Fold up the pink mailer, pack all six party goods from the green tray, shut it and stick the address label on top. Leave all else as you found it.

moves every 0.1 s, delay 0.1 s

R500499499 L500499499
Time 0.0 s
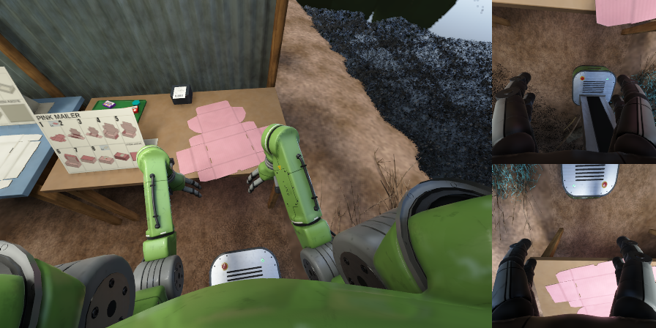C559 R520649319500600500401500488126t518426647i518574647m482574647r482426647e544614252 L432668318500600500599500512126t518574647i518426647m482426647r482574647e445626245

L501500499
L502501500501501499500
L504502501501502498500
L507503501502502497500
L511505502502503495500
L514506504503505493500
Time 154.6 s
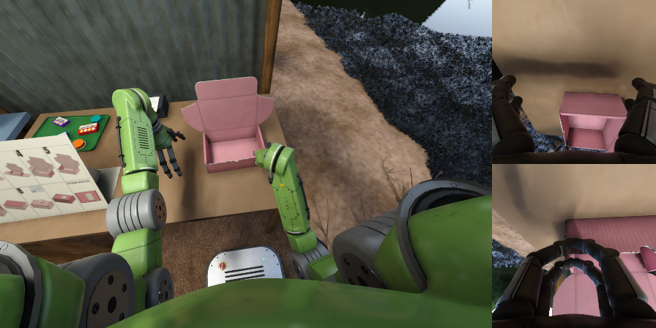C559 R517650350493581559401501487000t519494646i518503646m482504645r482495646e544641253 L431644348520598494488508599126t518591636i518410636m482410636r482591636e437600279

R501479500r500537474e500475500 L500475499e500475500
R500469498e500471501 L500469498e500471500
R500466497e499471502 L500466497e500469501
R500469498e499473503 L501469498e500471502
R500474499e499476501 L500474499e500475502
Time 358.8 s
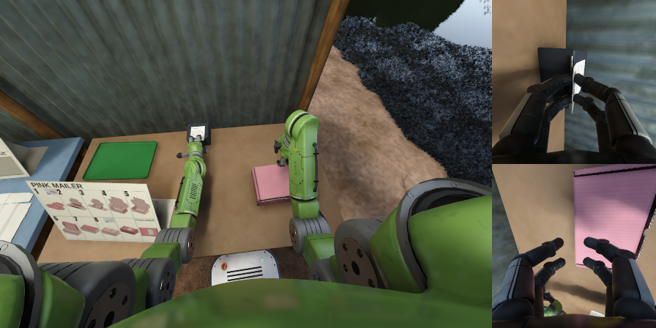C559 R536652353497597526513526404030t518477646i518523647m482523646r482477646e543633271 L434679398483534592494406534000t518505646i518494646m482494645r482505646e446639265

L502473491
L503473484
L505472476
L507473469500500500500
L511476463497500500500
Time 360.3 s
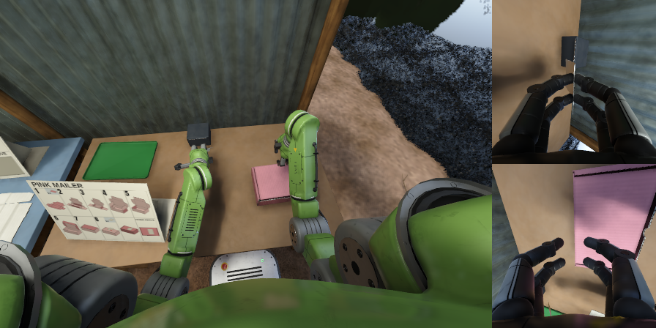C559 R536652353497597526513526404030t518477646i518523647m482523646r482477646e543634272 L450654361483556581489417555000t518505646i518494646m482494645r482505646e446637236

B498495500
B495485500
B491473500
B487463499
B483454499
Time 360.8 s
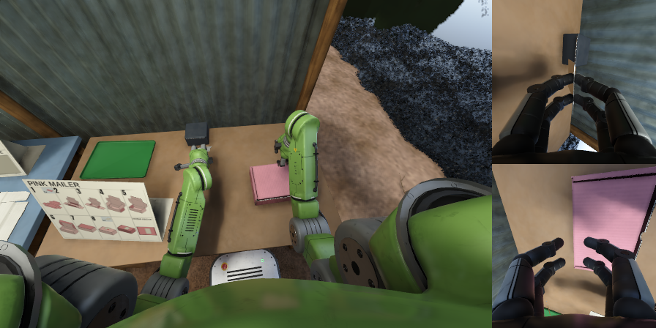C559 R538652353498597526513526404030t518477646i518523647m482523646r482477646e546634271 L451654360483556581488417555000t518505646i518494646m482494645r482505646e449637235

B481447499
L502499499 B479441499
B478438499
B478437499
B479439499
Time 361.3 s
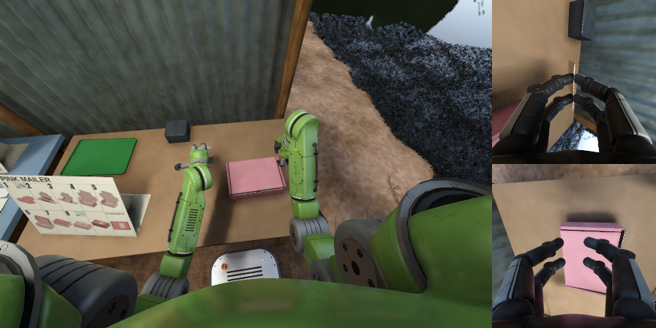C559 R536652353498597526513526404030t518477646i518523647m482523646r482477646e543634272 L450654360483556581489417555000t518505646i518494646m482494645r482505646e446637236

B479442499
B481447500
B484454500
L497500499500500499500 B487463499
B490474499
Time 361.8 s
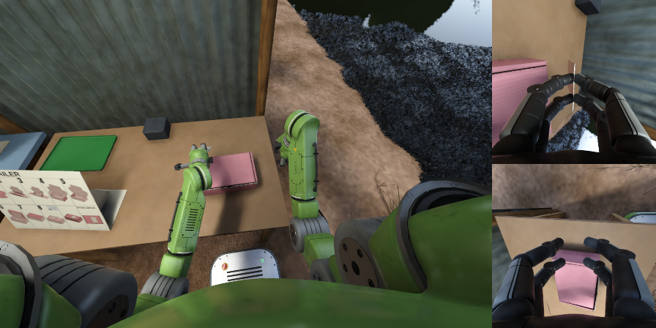C559 R536652353497596526513526404030t518477646i518523647m482523646r482477646e541634272 L450654361482556581489417554000t518505646i518494646m482494645r482505646e445637237

B494484500
hold
hold
hold
hold
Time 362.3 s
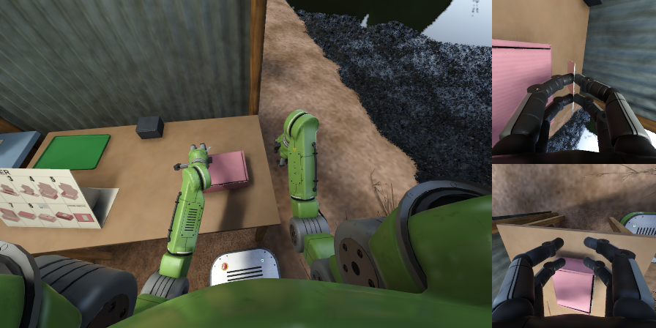C559 R536652353497596526513526404030t518477646i518523647m482523646r482477646e542633272 L449654361483556581488417555000t518505646i518494646m482494645r482505646e445637236

Li500521489m500516492r500482491
hold
hold
L500499499
hold
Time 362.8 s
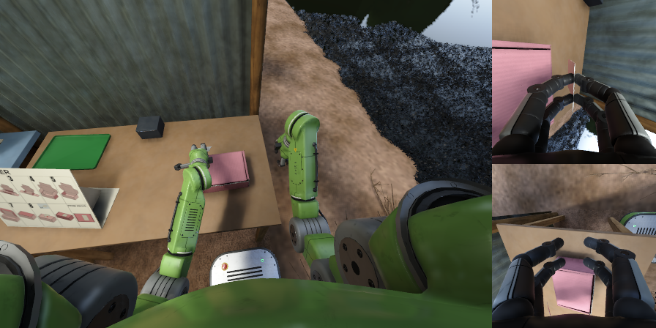C559 R536652353497597526513526404030t518477646i518523647m482523646r482477646e542634272 L450654361483556581488417555000t518505646i518494646m482494645r482505646e446637236

hold
R480501504t500501500i500499500m500499500r500501500 L518506490503499500500
R461502510501500500500t500505500i500495500m500496500r500504500 L536513480505498501500
R451503512 L544517476506498502500
R451503512501500501500t500505500i500495500m500496500r500504500 L539518478505499501500
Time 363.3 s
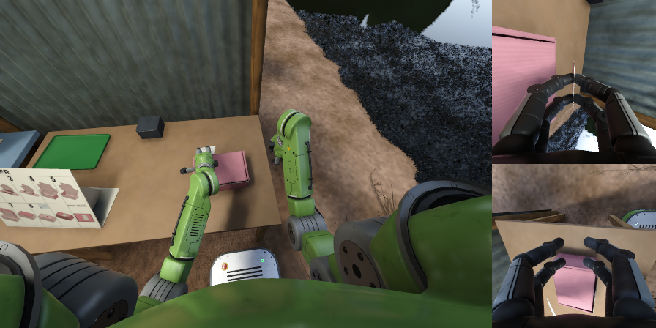C559 R529653355498596526513526404027t518479646i518522647m482522646r482478646e541634274 L457656357481553583488415552000t518505646i518494646m482494645r482505646e445637233

R451503512t500505500i500495500m500496500r500504500 L525520484503500500500
R451503513502500501500t500505500i500495500m500496500r500504500 L511522489502500500500
R450503513t500505500i500495500m500496500r500504500 L503522491
R450503512t500505500i500495500m500496500r500504500 L502521490
R451503511501499502500t500505500i500495500m500495500r500504500 L501519491
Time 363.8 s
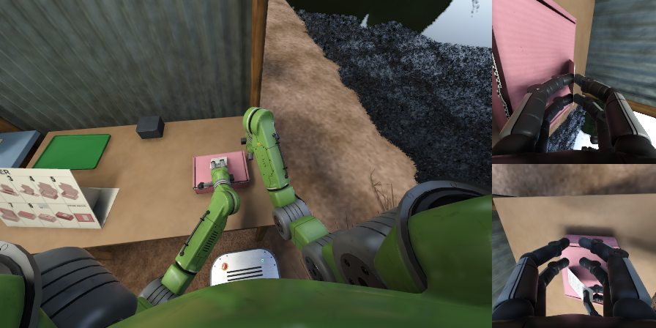C559 R504655362498596528513528405011t518487646i518514647m482516646r482484646e531632283 L468667349479548585488412547000t518505646i518494646m482494645r482505646e441639230

R451505509502499502500t500505500i500495500m500495500r500504500 L501518492
R452510505t500505500i500495500m500495500r500504500 L501510495
R453514500t500504500i500495500m500495500r500504500
R454518496i500495500m500495500r500504500
R457521494m500495500r500505500
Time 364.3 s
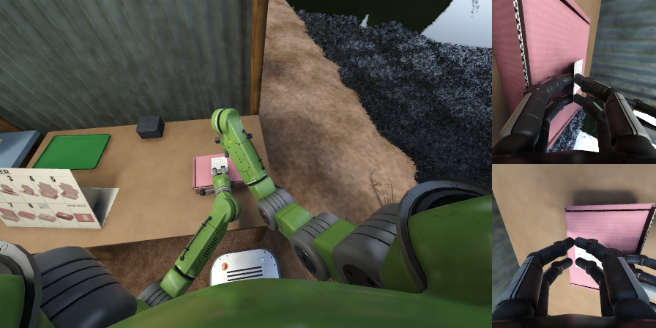C559 R479660367497596528513529405000t518494647i518508647m482509647r482490646e520629289 L469674346479548585488412547000t518505646i518494646m482494645r482505646e440640228

R473526496r500505500
R490529498t500508497i500489495m500491496r500508496
R499527499t500515492i500478488m500481489r500518490
R501523499t500521488i500470482m500473483r500526484
R501517499t500526483i500463474m500466476r500533477
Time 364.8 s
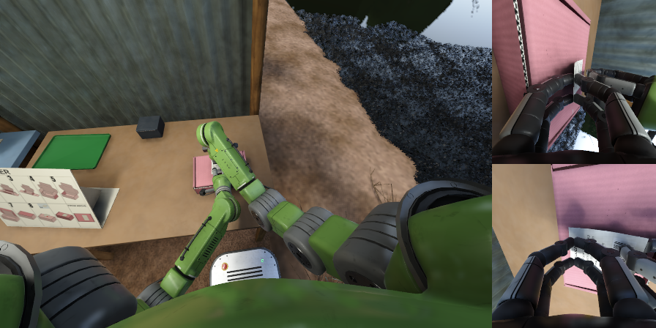C559 R467673366497596529513529405000t518495647i518506647m482505646r482494646e516629288 L469674346480548585488412547000t518505646i518494646m482494645r482505646e440640228

R501513499t500525484
R501508499 L500500499
R501508499m500467477
hold
Ri500465476
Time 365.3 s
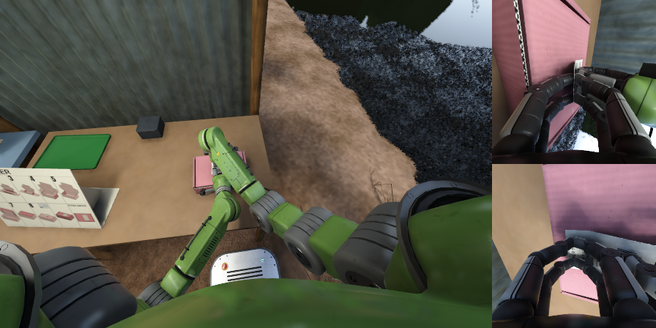C559 R467678366496595530513530405000t518495646i518504646m482504646r482495645e516630288 L469674347480548585488412547000t518505646i518494646m482494646r482505646e440640229

hold
hold
L500498500t500493497i500511495m500508496r500491496
L500497499t500500499i500501500m500501500r500499500
L500497499t500501500i500499500m500499500r500501500
L500497499t500501500i500498500m500499500r500502500
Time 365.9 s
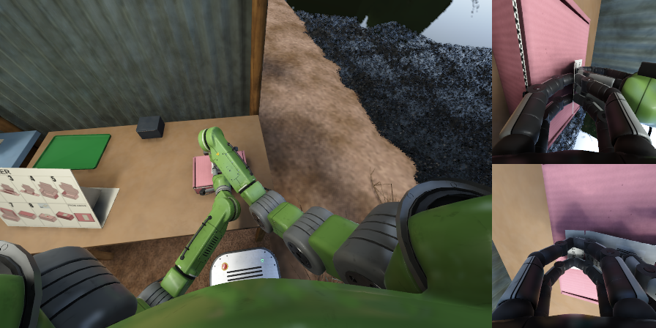C559 R467678367496595530513530405000t518495646i518504646m482504646r482494645e516630288 L469673347480548585488412547000t518506647i518494647m482493646r482505647e440640229

L500497498t500502500i500498499m500499499r500502499
L500498497t500503500i500498499m500498499r500503499
L501498494t500509500i500492499m500491500r500509500
L501497491t500511500i500489498m500487500r500512500
L500497486i500491497m500490501
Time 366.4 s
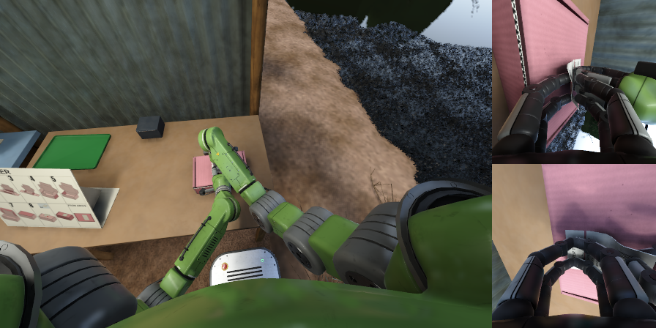C559 R467678366496595530513530405000t518495646i518505646m482504646r482494645e516630288 L469672346480548585488412547009t518511646i518485648m482488646r482510646e440640228

R502507499 L497497482i500495496
L485495482m500498500
L473494485t500501500i500500498
L466493488i500501499
L465492492498500500500i500502500m500502500
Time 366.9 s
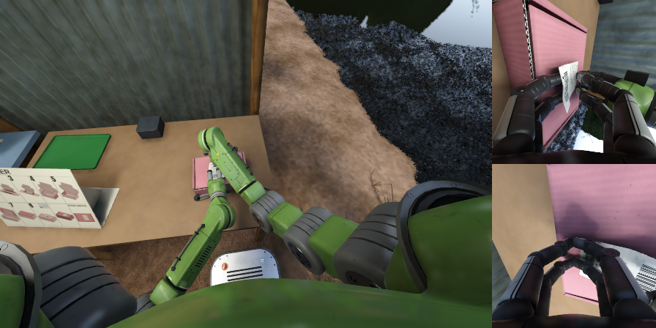C559 R466678367496595530513530406000t518495646i518504646m482504645r482494645e516630288 L464670340480548585488412547027t518520646i518476645m482478646r482520646e436638221

L462489501494501499500
L459485511491501499500i500503501
L458481518489502499500
L458481520488503498500i500502501
L459480521488503498500i500502501
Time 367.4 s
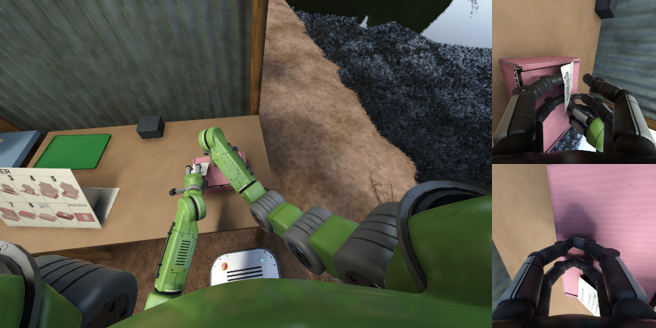C559 R467678367496595530513530406000t518495646i518504646m482504645r482494645e516630288 L443664342483558580488419557025t518520646i518479646m482480646r482520646e444634217

L459480521488503498500
L459481521487503498500
L458481522487503498500
L458480522487503498500
L461481520488503498500
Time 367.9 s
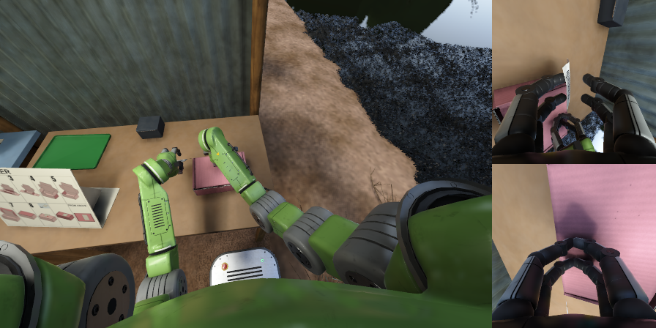C559 R467678367496595530513530406000t518495646i518504646m482504645r482494645e516630288 L422655353490574566488433574023t518520646i518481647m482480646r482520646e446633241

L475487512492502499500
hold
Li500499500
hold
hold
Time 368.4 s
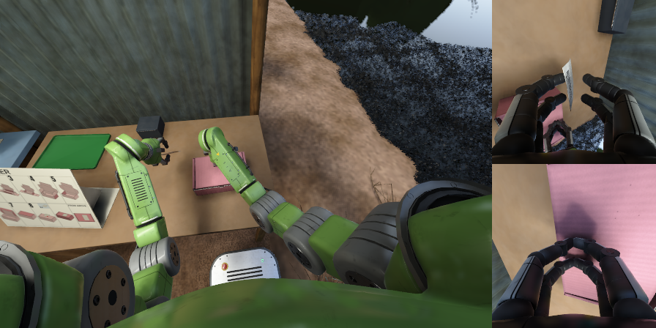C559 R467678367496595530513530406000t518495646i518504646m482504645r482494645e516630288 L411650358494582557490442581023t518520646i518481647m482480646r482520646e441628255

hold
L501501501
hold
hold
hold
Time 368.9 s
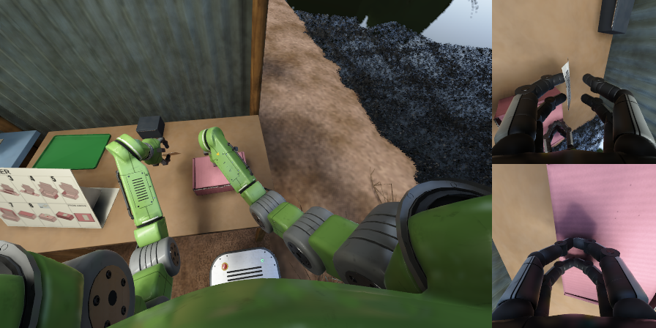C559 R467678367496595530513530406000t518495646i518504646m482504645r482494645e516630288 L411650358493582557490442581024t518520646i518480647m482480646r482520646e440628256

R503498498 L522502496505498502500
R504490498 L542504491511496503500
R508477500499500500500 L553505487515496503500
R515467501498500500500 L554503486516496503500
R525470502494500499500 L554504486515496503500
